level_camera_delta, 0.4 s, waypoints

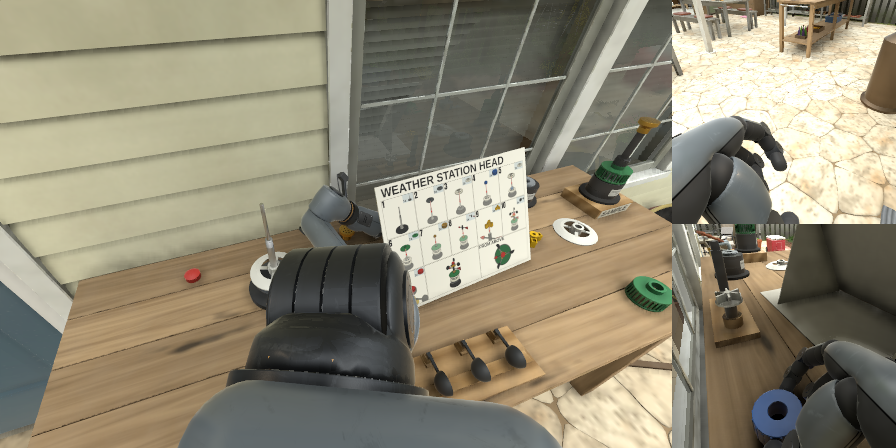R 113 637 692, 15 82 56, 94 6 -34, 27, tips 17 17 114, 26 76 114, 6 45 63, -14 43 56. L -581 426 -476, -49 82 29, 38 -9 92, 24, tips 17 -18 107, 26 -74 109, 6 -43 75, -13 -40 67. Base. Head -85 42. Camera 1405, 0 67 74, 100 0 0

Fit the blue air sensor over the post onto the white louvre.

R500500500500500500504t500498500i500501500m500499510r500498509 L500500500500500500499t500501500i500500500m500500499r500500500 B500500500 E501500
